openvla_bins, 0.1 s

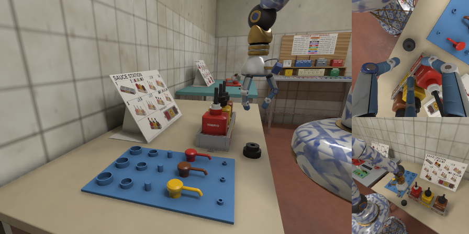R 248 -42 613, 1 96 29, -95 -8 30, 53, tips 0 -34 147, 30 17 147, -30 18 147. Base. Camera 314, -2 -96 -29

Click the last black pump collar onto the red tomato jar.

129 146 129 128 128 128 96 128 128 128 128 128 128 128 128 128 128 128 128
